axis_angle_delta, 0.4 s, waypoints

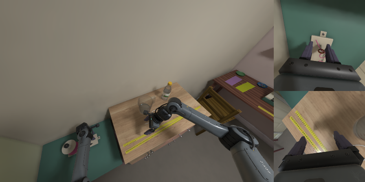R 459 -120 290, 0 46 -89, 97 -22 -11, 94. L 522 347 74, 0 0 -100, -96 -27 0, 44. Base. Camera 236 -13 978, 64 -11 -76, -16 -99 0

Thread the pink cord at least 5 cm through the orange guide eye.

right position: 0.0 0.0 0.0
left position: 0.0 0.0 -4.1; rotation: -0.18 -0.97 -0.17 0.2; gripper: 4.1
base: 0.0 0.0 0.0
